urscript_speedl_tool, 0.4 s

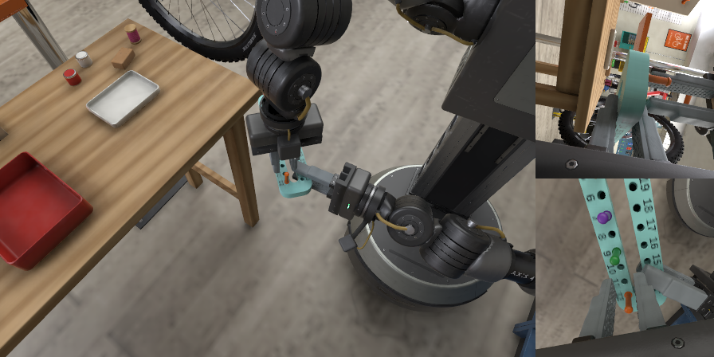R 9 513 333, 1 100 -1, 98 -1 19, 20. L 39 547 335, -87 0 48, 0 -100 1, 16. Camera 612, -3 86 51, 100 4 0

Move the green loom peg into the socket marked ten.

speedl(in_tool([0.057, -0.003, 0.000, 0.00, 0.00, 0.00]), a=5) # right
rq_move(208) # right
speedl(in_tool([0.000, 0.000, 0.000, 0.00, 0.00, 0.00]), a=5) # left
rq_move(255) # left
